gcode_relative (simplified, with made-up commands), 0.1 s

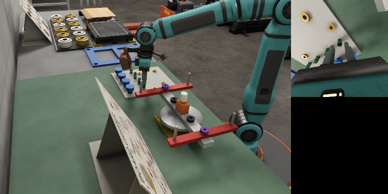R 531 -239 58, 0 0 -100, 45 90 0, 30. Base. Camera 942 716 632, -34 -77 -54, -92 38 4

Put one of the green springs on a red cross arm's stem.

G91 G1 X0.0 Y-0.1 Z-6.6
